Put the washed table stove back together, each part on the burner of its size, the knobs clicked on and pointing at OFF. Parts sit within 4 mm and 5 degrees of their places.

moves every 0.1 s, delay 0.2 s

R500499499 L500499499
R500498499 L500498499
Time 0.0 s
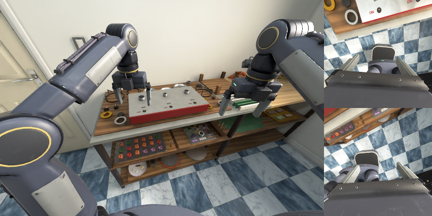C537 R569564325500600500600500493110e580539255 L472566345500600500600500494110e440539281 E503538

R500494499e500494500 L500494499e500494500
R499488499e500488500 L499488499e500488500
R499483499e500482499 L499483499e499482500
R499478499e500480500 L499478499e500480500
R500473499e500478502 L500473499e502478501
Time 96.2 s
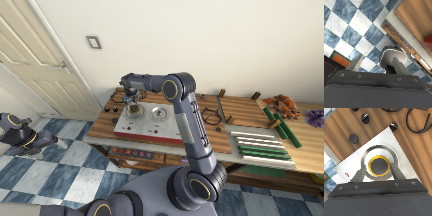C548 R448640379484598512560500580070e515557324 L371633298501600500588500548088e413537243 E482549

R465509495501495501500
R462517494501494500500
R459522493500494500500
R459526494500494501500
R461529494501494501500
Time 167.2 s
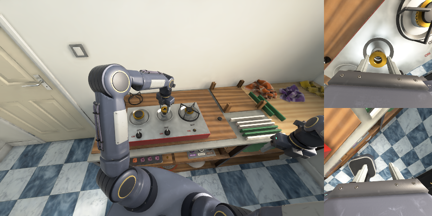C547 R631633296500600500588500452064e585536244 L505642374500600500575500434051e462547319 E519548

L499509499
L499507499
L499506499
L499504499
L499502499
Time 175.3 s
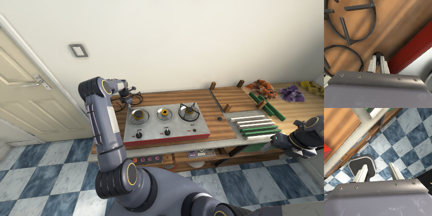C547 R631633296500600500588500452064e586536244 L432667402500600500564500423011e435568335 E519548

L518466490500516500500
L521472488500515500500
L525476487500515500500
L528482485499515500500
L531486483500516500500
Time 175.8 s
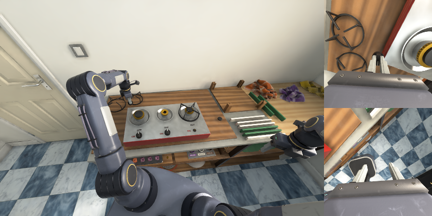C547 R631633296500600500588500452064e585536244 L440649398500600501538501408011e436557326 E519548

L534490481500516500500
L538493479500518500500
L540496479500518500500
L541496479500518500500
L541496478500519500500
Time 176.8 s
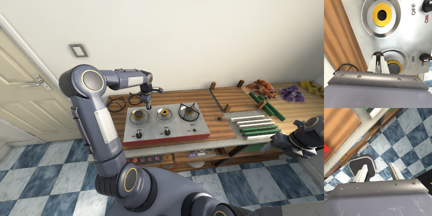C547 R631633296500600500588500452064e585536244 L480640378500600500474500403011e444547317 E519548

L540496479500518499500
L541496478500519499500
L541497478500519500500
L541497478500519500500
L542496478500519500500
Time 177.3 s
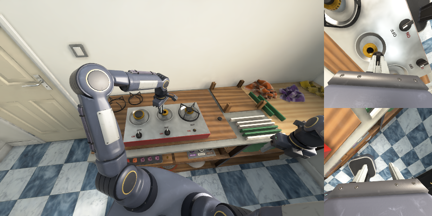C547 R631633296500600500588500452064e585536244 L502639367501600500442500418011e450546318 E519548

L540496478500519499500
L540496478500519499500
L540497478500519500500
L540497479500518500500e523509510
L541498479500519499500
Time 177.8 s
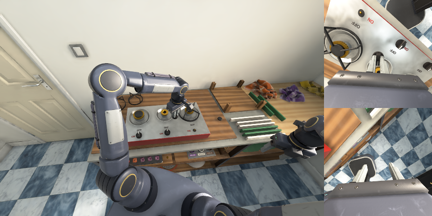C547 R631633296500600500588500452064e585536244 L526637355500600500416500446011e463548322 E519548

L540500479500519499500
L539502478500518500500
L535505480500517500500
L527508485500514499500
L516509491500509499500
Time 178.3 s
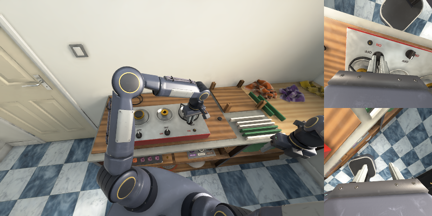C547 R631633296500600500588500452064e585536244 L545637345500600499403500474011e474553325 E519548

L508508495
L502505498500501500500
hold
hold
hold
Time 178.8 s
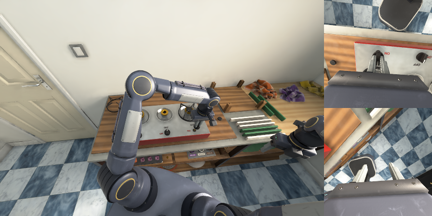C547 R631633296500600500588500452064e585536244 L554641340500600499401500489011e481556326 E519548

hold
hold
L498499500
L497499500
hold
hold
L499500499
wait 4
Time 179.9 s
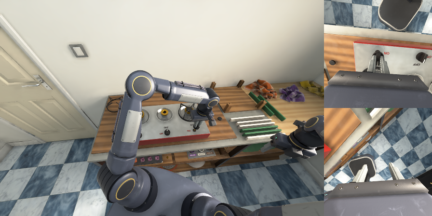C547 R631633296500600500588500452064e585536244 L553642341500600499401500489011e481556326 E519548

L499509501501501500500
L499518503
L499521503501500500500
L499516501
L499511499
L499508499
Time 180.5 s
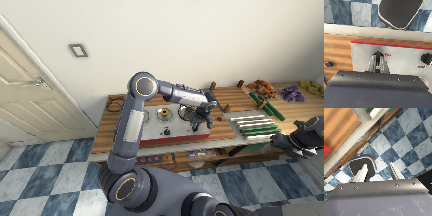C547 R631633296500600500588500452064e585536244 L554649342500600500401500489011e483558328 E519548

L499506500
L499506500
L499507500
L499508499
L499509499
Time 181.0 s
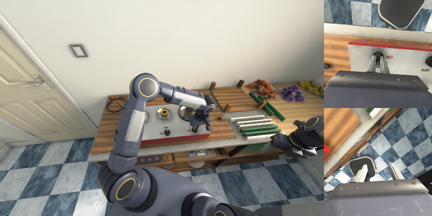C547 R631633296500600500588500452064e585536244 L554653342500600500401500489011e484560329 E519548

L498512499
L498514499
L499514499
L499515499
hold
hold
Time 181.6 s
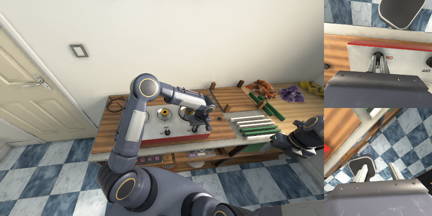C547 R631633296500600500588500452064e586536245 L554654342500600500401500489011e485561330 E519548

L499510499
L499505499
L499501499
L499498499
hold
L499497499
hold
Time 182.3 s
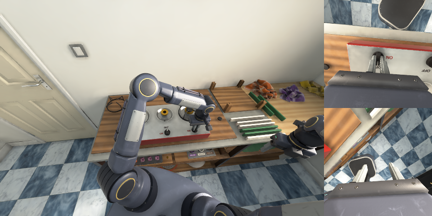C547 R631633296500600500588500452064e585536244 L554653342500600500401500489011e484560329 E519548

hold
R499499499500500500484 L499497499501500500513
hold
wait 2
L499501500500500500500
L499501500
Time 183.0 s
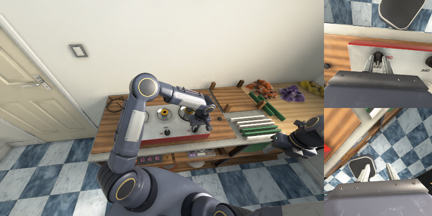C547 R631633296500600500588500452048e585536244 L554653342500600501401500489024e484560329 E519548

R498501503 L499496499
R497504509 L498488499
R495508520 L495484500500498500500
R493513531 L490485501500494500500
R491517541 L484488503500489500500
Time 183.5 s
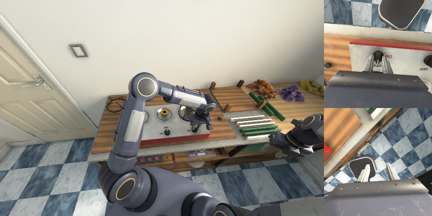C547 R630635300500600500588500452048e586537248 L553649342500600500401500488024e483559328 E519548

R490519546 L477491504500485500500
R490521549 L473493504500482500500
R490521549 L472494504500481500500
R490521549501501500500 L472494504500481500500
R490521548 L472495504500481500500
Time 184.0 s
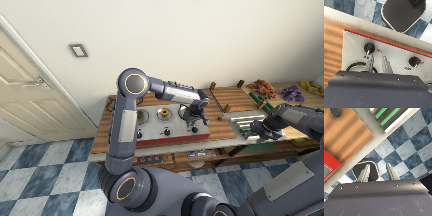C547 R626644322500600500588500452048e587543266 L543645343500600500406500465024e476554325 E519548

R490521548 L473496503500481500500
R491521550 L472496504500481500500
R491520549 L472495504500481500500
R490521549500501499500 L472495504500481500500
R490520548 L473496504500481501500
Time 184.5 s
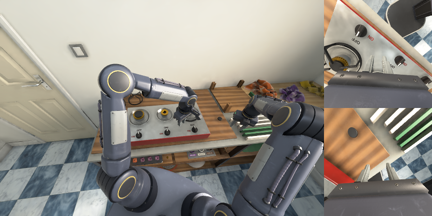C547 R622656348500600500587500451048e587556287 L529643346500600501424501434024e465548320 E519548

R490521549 L472496504500481501500
R493518543 L472496504500481500500
R494515535 L472496504500481500500
R495509524 L473496504500481500500
R497506514 L473497504500481500500
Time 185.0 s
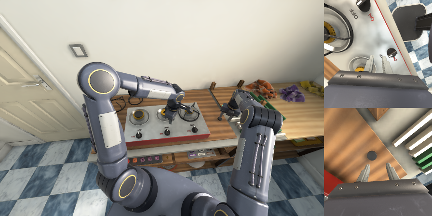C547 R617668374500600499587499450048e586582307 L513641349500600501455501411024e455543313 E519548

R499502506 L473497504500481500500
L472497504500481500500
L473496504500481500500
L474496503500482501500
L473496504500481501500
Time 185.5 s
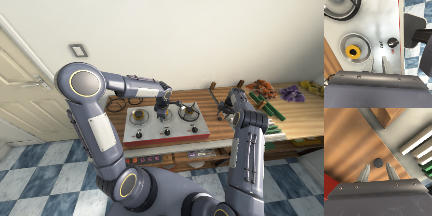C547 R616669379500600500587500450048e585588310 L500639351500600501485501401024e449541308 E519548

L473497504500481500500
L472497504500481500500
L473497504500481500500
L473496504500481500500
L473497503500481500500
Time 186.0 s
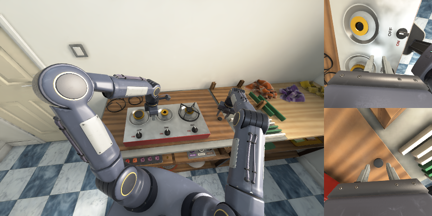C547 R616669379500600500587500450048e585588310 L486638354500600500520500402024e444539302 E519548

L472497503500481500500
L473497504500481500500
L474496504500481500500
L473496504500481501500
L472496504500481501500
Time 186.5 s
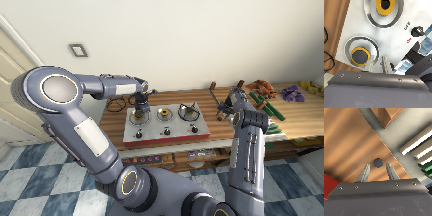C547 R616669379500600500587500450048e586588310 L472636356500600500553500415024e440538297 E519548

L473496504500481500500
L474497504500481500500
L473497504500481500500
L473497504500481500500
L473496504500481500500
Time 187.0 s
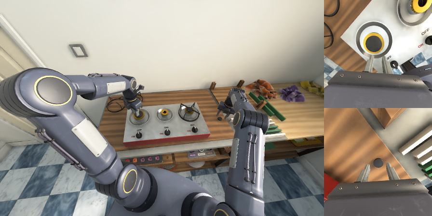C547 R616669379500600500587500450048e586588310 L458635359500600500579500439024e437537294 E519548

L473496504500481500500
L473497503500481500500
L476497503500483501500
L480497503500486501500
L485498502500490500500
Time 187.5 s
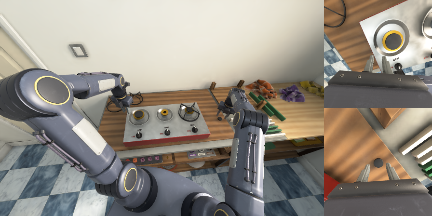C547 R616669379500600500587500450048e586588310 L442633361500600499596500473024e436537293 E519548

L491499500500493500500
L496499499
hold
L500499499
hold
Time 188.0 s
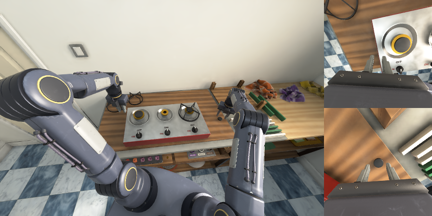C547 R616669379500600500587500450048e586588310 L438633362500600499599500484024e435538293 E519548

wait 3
R501499498 L502499498
hold
hold
R500500499
hold
hold
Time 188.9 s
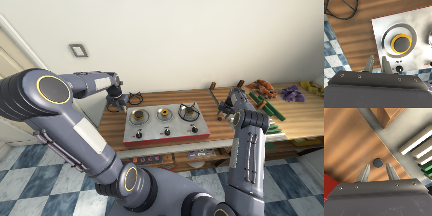C547 R617669378500600500587500450048e586587310 L438633362500600499599500483024e435538293 E519548

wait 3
R500504499
R501510499501500501500
R501513499
R500512499
R500509499
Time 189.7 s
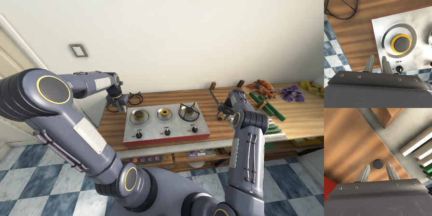C547 R617672379500600501587501450048e586589310 L438633362500600499599500483024e435538293 E519548

R500506498
hold
hold
R500499499
hold
R500500499500500500460
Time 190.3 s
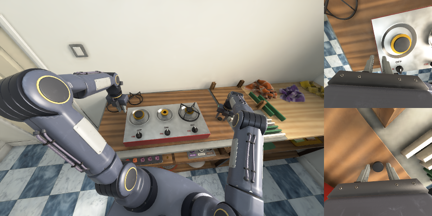C547 R617676379500600501587501450048e587591311 L438633362500600499599500483024e435538293 E519548

R500499499500500500460
R500499499500500500460
hold
R500499498500500500465
hold
R500498499
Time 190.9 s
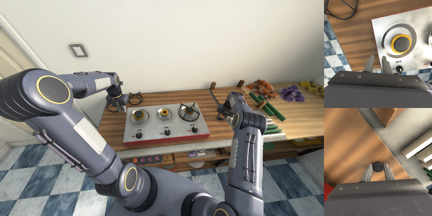C547 R617676379500600500587501450032e587591311 L438633362500600499599500483024e435538293 E519548

R500492499
R499483499
R497471499
R494464498
R489462498
